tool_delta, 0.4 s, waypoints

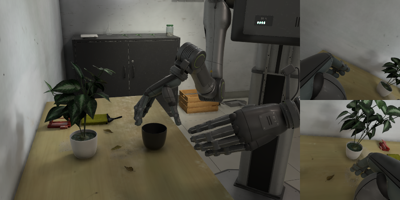R 29 376 852, 1 93 -37, -97 10 21, 114, tips 18 -13 147, 25 124 148, 5 125 149, -15 126 144, -33 121 123. L 160 292 634, -58 49 65, 76 3 65, 114, tips 18 13 147, 25 -124 148, 5 -124 149, -15 -125 145, -33 -123 122. Camera 1246, 0 33 94, 100 -1 0

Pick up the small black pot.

R393540455506526466500t499500500i500501500m500500500r500500500l500502499 L440466622476495510500
